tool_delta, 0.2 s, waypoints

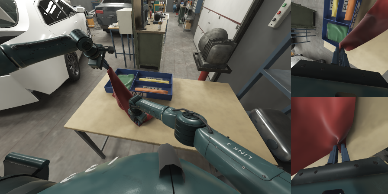R -48 613 372, 1 100 1, 79 0 -61, 12. L -225 303 557, 9 82 57, -14 57 -81, 4. Base. Head 10 45. Camera 629, 0 71 71, 100 0 0

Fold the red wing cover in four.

R500501503500500501496 L500500501500500500498 B500500500
